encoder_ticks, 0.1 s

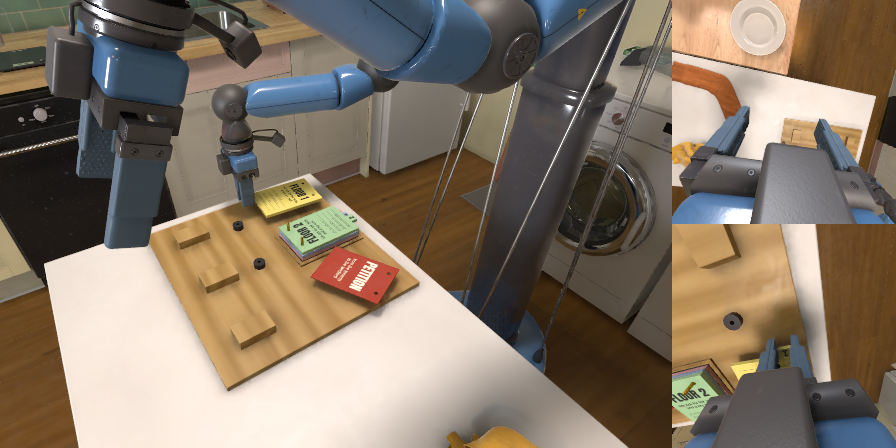R joints 15 11 80 0 -91 -9, 492 -328 41, 0 0 -100, -10 -99 0, 20. L joints -6 57 66 0 -101 6, 773 136 418, 38 -5 -92, -1 -100 5, 94. Torso joints 781. Base. Camera 789 473 612, -44 -65 -62, -82 57 -1
2221,2178,2953,2048,1016,1941,20,1974,2701,2798,2052,904,2121,94,781,0,0,2048

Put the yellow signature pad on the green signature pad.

2219,2172,2999,2048,976,1934,0,1975,2700,2800,2052,903,2121,94,781,0,0,2048
